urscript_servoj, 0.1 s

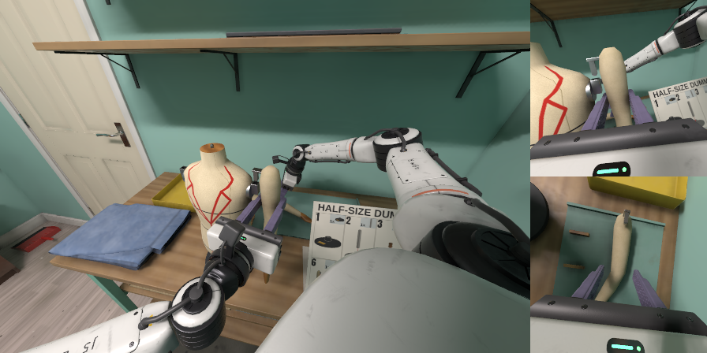R joints 93 72 -119 66 -67 49 -47, 518 -565 68, 33 10 -94, 52 -85 9, 68. L joints 77 -3 -100 107 -13 -42 -88, 345 -319 304, 35 -93 -9, -94 -35 0, 44. Torso joints 385. Base. Head -47 33. Camera 131 -65 594, 57 -61 -55, -73 -68 0
servoj([1.6272, 1.2607, -2.0793, 1.1597, -1.1612, 0.8523, -0.8198]) # right
rq_move(120) # right
servoj([1.3457, -0.0497, -1.7444, 1.8760, -0.2284, -0.7371, -1.5443]) # left
rq_move(167) # left
set_torso([0.385])
set_base([0.000, 0.000, 0.0000])
set_head([-0.8192, 0.5807])

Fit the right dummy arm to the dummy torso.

servoj([1.5920, 1.2085, -2.1198, 1.1070, -1.0903, 0.7978, -0.8564]) # right
servoj([1.3264, -0.0477, -1.7519, 1.8646, -0.2532, -0.7279, -1.5396]) # left
rq_move(187) # left
set_base([0.000, 0.000, -0.0001])
